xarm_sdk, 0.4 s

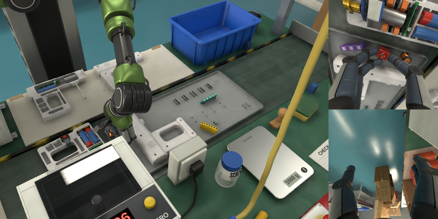R -4 -462 994, -4 -30 -95, 99 -14 0, 126, tips 0 -75 146, 12 74 147, -12 74 147. L 526 9 776, 2 0 -100, -98 -19 -2, 12, tips 0 16 144, 12 -19 147, -12 -8 144. Base. Camera 1018 -201 1469, -55 41 -72, 57 82 4
right.set_servo_cartesian([-4.2, -461.7, 993.7, 179.8, 17.9, 82.1])
right.set_gripper_position(850)
right.move_thumb(0.0, -74.9, 145.6)
right.move_index(11.5, 73.7, 146.7)
right.move_middle(-11.5, 73.7, 146.7)
left.set_servo_cartesian([526.4, 8.9, 776.0, -178.6, -0.1, -78.8])
left.set_gripper_position(83)
left.move_thumb(0.0, 16.2, 144.4)
left.move_index(11.5, -18.7, 147.0)
left.move_middle(-11.5, -7.6, 143.8)
base.move(0.0, 0.0, 0.0)

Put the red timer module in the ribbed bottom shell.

right.set_servo_cartesian([-4.4, -461.6, 993.8, 179.8, 17.9, 82.2])
left.set_servo_cartesian([506.9, -28.0, 824.4, -177.7, -1.1, -76.1])
left.set_gripper_position(0)
left.move_thumb(0.0, 9.3, 142.2)
left.move_index(11.5, -6.4, 142.9)
left.move_middle(-11.5, -7.7, 143.9)
